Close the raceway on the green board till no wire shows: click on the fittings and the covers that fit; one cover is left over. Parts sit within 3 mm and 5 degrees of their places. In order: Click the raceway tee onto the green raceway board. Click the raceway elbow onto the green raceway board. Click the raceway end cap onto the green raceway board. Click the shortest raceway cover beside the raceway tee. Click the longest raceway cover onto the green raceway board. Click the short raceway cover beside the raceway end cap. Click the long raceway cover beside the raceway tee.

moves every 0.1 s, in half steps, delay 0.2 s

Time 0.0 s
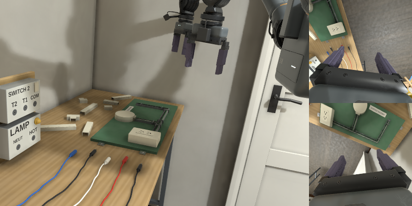C517 R536532556495600496464502593094e613445563 L545532456500600503580502440094e531445382

hold
B503498494
B510494480
B519489462
B525485449
B528484444
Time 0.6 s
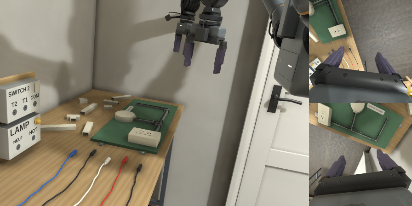C517 R538532561495600496468502595094e615445565 L544532461500600503577502437094e528445386

B526485448
B520488460
B511493477
B503498492
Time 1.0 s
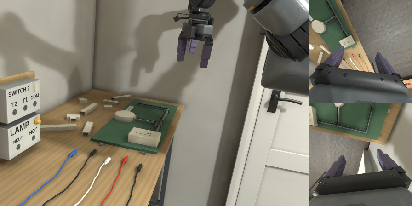C517 R550532583494600497484502599094e626445573 L539532483500600503566502425094e512445411

B502500496
B504499493
B505499491
B503499494
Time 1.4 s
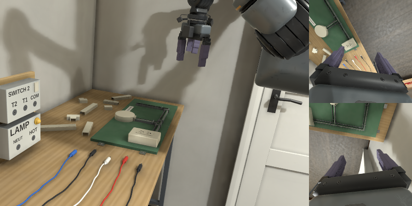C517 R553532586494600497487502599094e630445576 L539532487500600503564502423094e508445418

hold
hold
hold
hold
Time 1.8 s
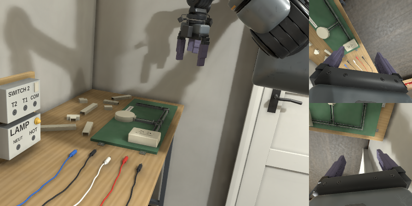C517 R555532589494600498489502599094e631445576 L539532489500600503562502422094e507445421

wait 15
B500504508
B498513523
B497523541
B496530554
B495533560
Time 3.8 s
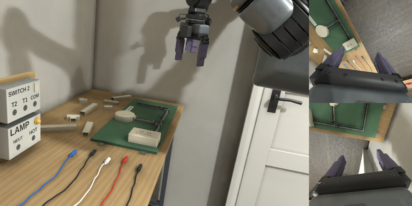C517 R550531585494600498486502599094e626445575 L537532485500600503565502424094e507445416

B495532558
B496528550
B497520536
B498510519
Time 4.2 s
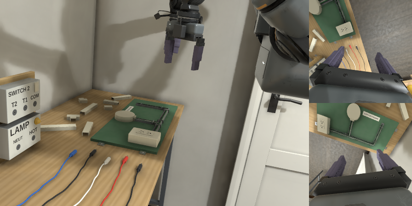C517 R523532559495600496469502595094e600445562 L527532458500600503577502436094e510445385

B500505511
B502510519
B504520537
B504528552
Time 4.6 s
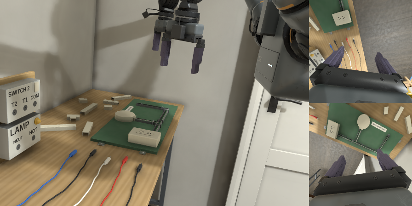C517 R513532547495600496461502592094e589445556 L525532447500600503582502442094e513445372

B504533560
B504533559
B504528552
B503521539
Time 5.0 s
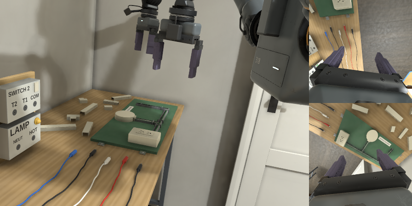C517 R493532522496600495449502586094e568445542 L519532425499600503589502455094e519445349

B502511522
B502505511
B504508517
B507517533
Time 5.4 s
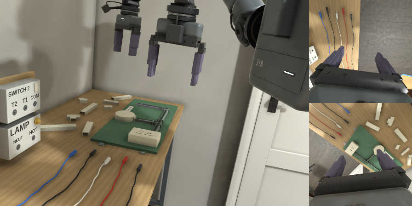C517 R480532499496600495439502579094e551445527 L517532405499600503594502466094e526445330

B511526549
B513531559
B513531560
B511528553
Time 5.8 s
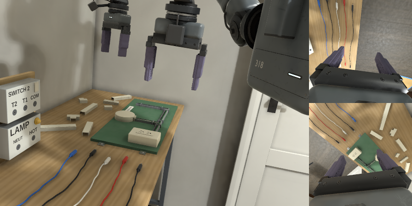C517 R469532480497600495431502573094e537445516 L516532391499600503597502475094e531445317

B508521541
B505512524
hold
hold
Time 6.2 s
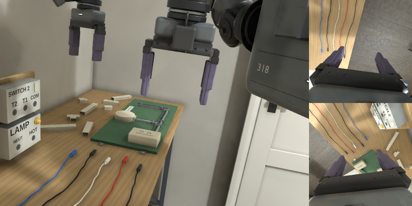C517 R455532445498600494420502560094e517445492 L516532364498600502600502491094e543445295

hold
hold
hold
hold
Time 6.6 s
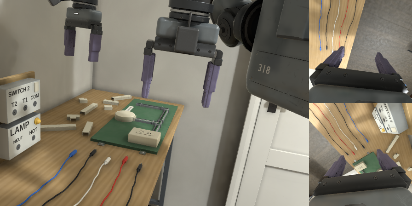C517 R454532443498600494420502559094e516445490 L516532363498600502600502492094e544445293

R494510513497504502462
R489522531493506504500
R482536554491512508500
R472548572489516512500
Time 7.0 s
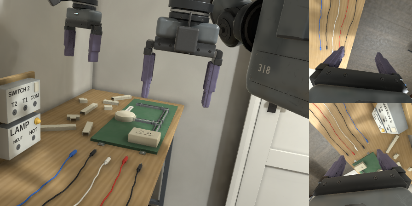C517 R454533444497600493420502560094e516446491 L516532363498600502600502492094e544445293

R468558581487518513500
R469560586485520514500
R469560586486520516500
R468560584489520516500
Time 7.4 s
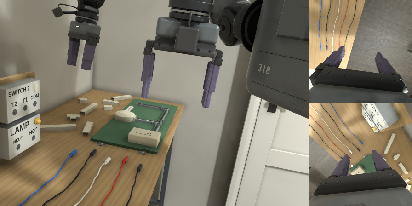C517 R448543458488598485427502569061e520458504 L516532363498600502600502492094e544445293

R467560580489518516500e535564537
R471558577491518515500e532524520
R470556583491518515500
R469558586489518516500
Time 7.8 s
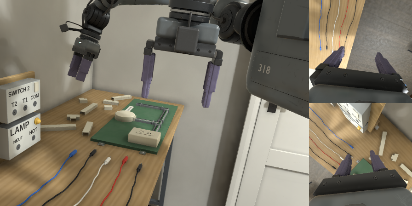C517 R441556477474594478438501578056e528477516 L516532363498600502600502492094e544445293

R467558587490520518500
R467560587493520519500
R467562587493520519500
R467562587493520519500
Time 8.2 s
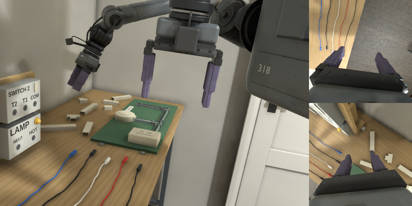C517 R435569495460588475449501586056e532479518 L516532363498600502600502492094e544445293

R469564586493518519500
R469564586493518519500
R471568582495518518500
R474570575496518517500
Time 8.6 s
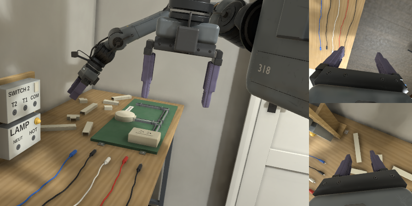C517 R428584513446581477462501592056e531488518 L516532363498600502600502492094e544445293

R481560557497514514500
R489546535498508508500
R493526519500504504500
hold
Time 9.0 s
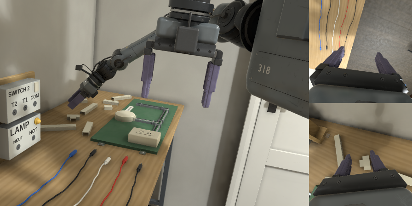C517 R423597528435574481472500596056e527503517 L516532363498600502600502492094e544445293

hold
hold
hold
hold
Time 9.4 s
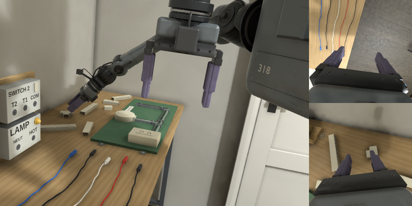C517 R422602531433572482474500597056e526507516 L516532363498600502600502492094e544445293

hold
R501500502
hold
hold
